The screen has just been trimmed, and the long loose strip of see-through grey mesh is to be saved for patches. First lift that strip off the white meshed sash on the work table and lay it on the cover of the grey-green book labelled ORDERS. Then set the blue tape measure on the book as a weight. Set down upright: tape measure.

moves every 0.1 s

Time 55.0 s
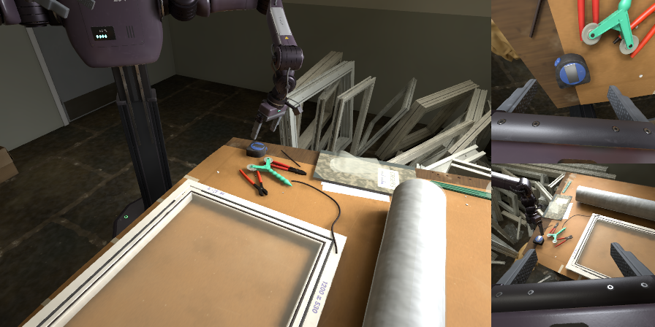C535 R410521428583556498499498400110e289521439 L514635493469595509437486423105e519529547

L493502504512491511500
L494502503510493509500
L495502503508495507500
L495501503506496506500e502511483
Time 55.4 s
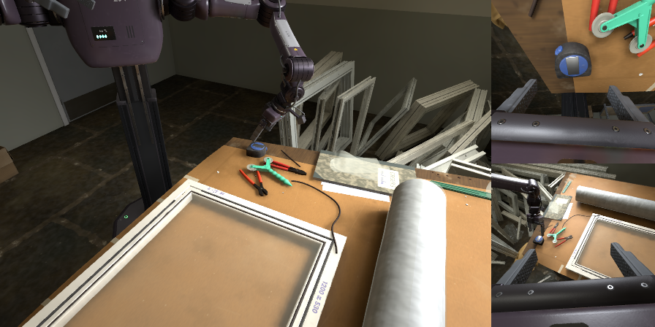C535 R410521428582556499499498400110e289521439 L512636494454587518448490415105e520538540

L495501502506496506500e501503482
L495501502507495507500e502500476
L495501502508494508500e502499471
L496501502509494508500e499498469
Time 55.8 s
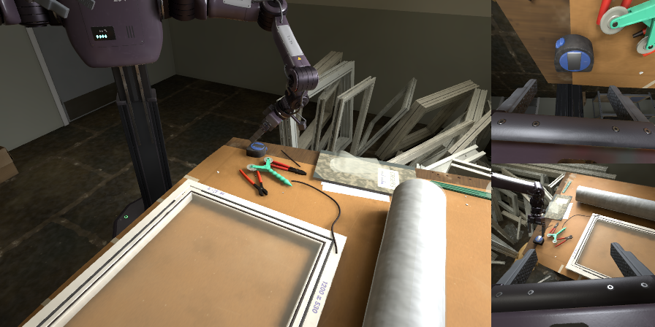C535 R410521428583556498499498400110e289521439 L510637495443579523456494410105e520538531

L496501503509494507500e499500469
L496500503507495506500e498501474
L497499503504497503500e499501485
hold
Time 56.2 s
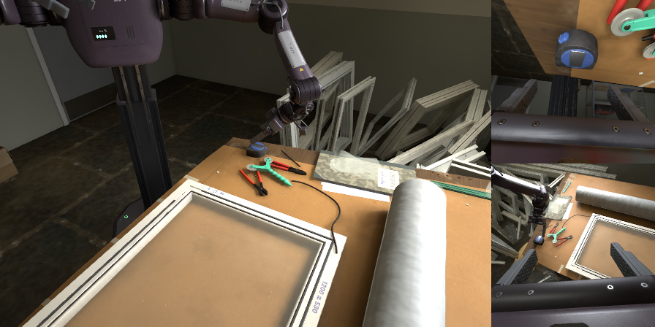C535 R410521428583556499499498400110e289521439 L509637495435571526463500407105e520538521

hold
L499499501
L498503501
L495512501500502500500
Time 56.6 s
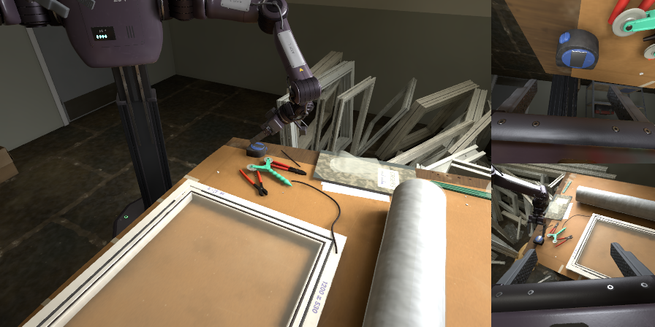C535 R410521428583556498499498400110e289521439 L509637495434571526463500407105e520538521

L493520502500503500500e497506484
L493521502499503500500
L494519502
L495518503
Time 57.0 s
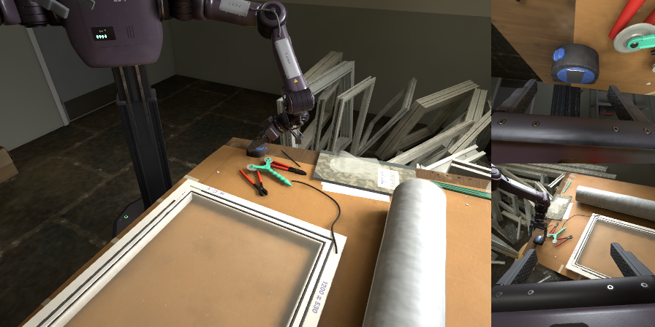C535 R410521428583556499499499400110e289521439 L507647496435571529459500409105e519541516

L496516502
L497514502
L497512501
L498506500
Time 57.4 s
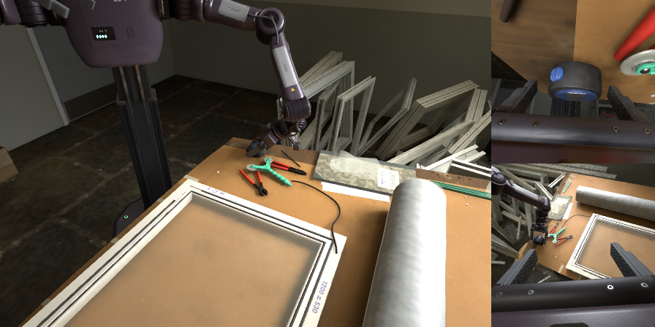C535 R410521428583556499499498400110e289521439 L505654497435571528459500409105e518545513

hold
L499499501
L499499501500500500460
L499499501500500500460
L499499501500500500460
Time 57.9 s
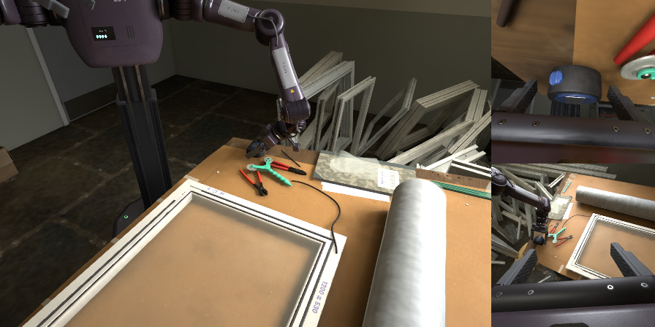C535 R410521428583556499499498400110e289521439 L506654497435571528460500409105e517546513

hold
hold
L498499501500501500460
L498499501500500500460
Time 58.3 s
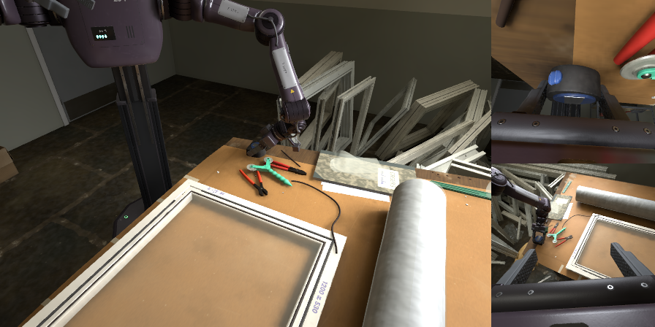C535 R410521428583556499499498400110e289521439 L505654497435571529459500409071e517546513

L499499500500500500490
L499499501500500500490
L499499501500500500490
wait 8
L498498500
hold
hold
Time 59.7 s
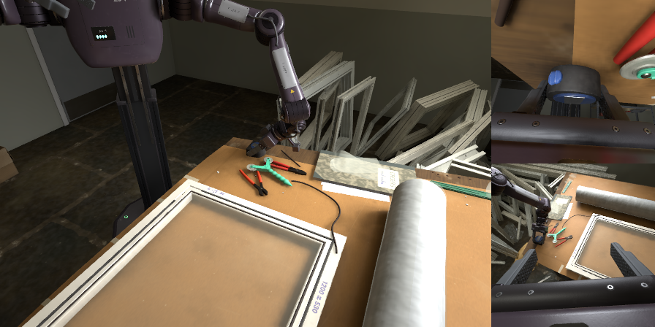C535 R410521428583556499499498400110e289521439 L505654497435570529459500409071e517546513

L498486501
L499473500500500499500
L502464499498500497500
L504458499497500494500
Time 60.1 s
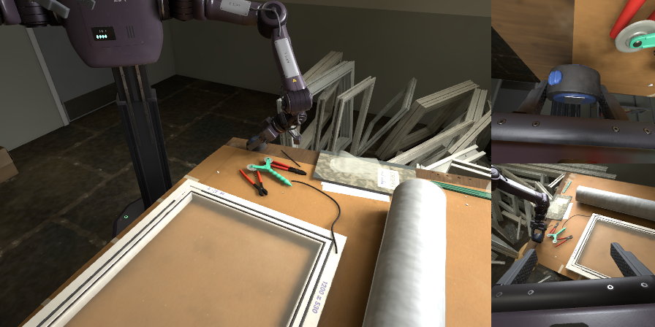C535 R410521428583556499499498400110e289521439 L506645496437572528459499409071e520539520

L509459498495500489500
L514464495494500485500
L521472492493500484500
L527481490493500484500
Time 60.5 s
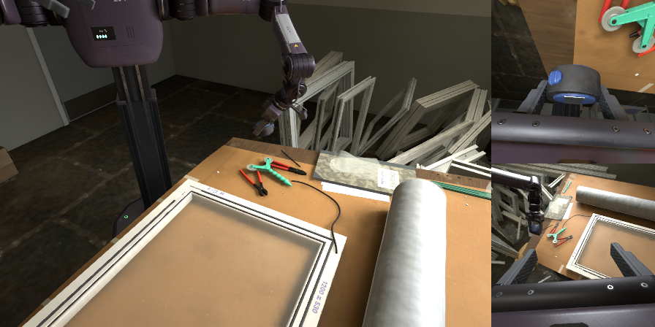C535 R410521428583556499499498400110e289521439 L513629494454586521459500409071e521531538

L534491488493500484500
L539497486493500484500
L542500485493499483500
L542501485492500483500
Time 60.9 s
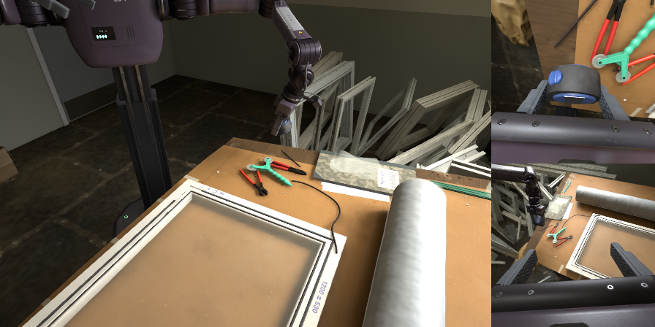C535 R410521428582557499499499400110e289521439 L530628488477597511460501408071e520530542

L542501486492500483500
L543500486492500483500
L542499485492500483500
L542499485492500483500
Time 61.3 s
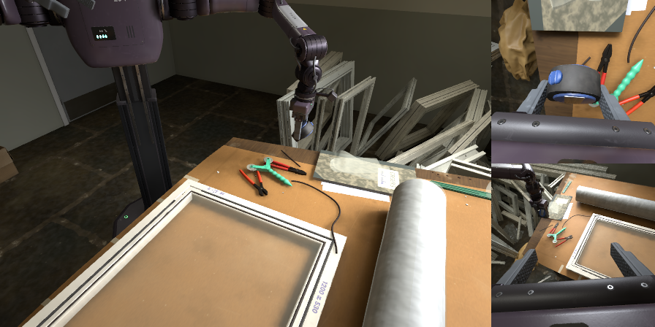C535 R410521428583556499499498400110e289521439 L549628481502600500460500408071e520530544

L543499485492500483500
L542499485492500483500
L542499485492500482500
L542498485492500482500
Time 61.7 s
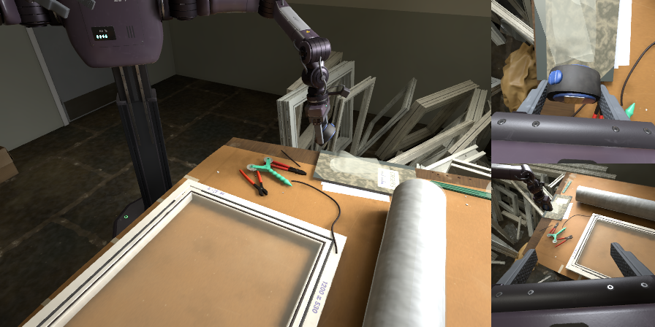C535 R410521428583556499499498400110e289521439 L569629475527595488460500408071e520530544

L542497485492500483500
L541497485492500483500
L541498485493500483500
L539499486493500483500e503503482
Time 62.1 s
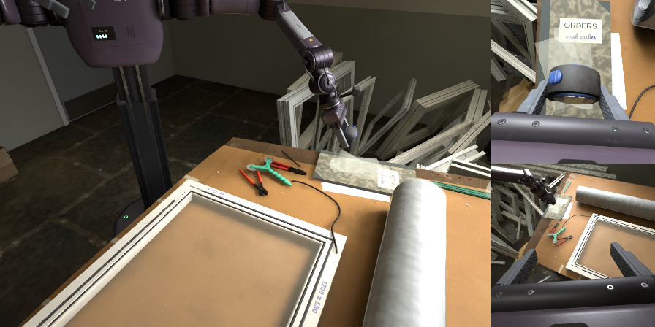C535 R410521428583556498499498400110e289521439 L588628468550584479461500408071e520532540

L534504488493500484500e503504477
L527510490493500486500e502509474
L517521493496501492500e500514472
L508531497
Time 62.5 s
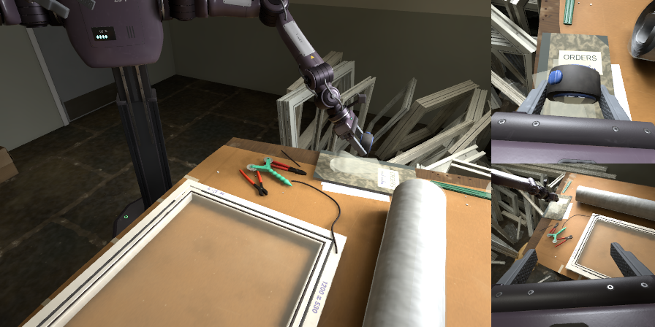C535 R410521428582556499499498400110e289521439 L601634464565571473461500408071e521535530

L502528499
L498520501
L497510502
hold
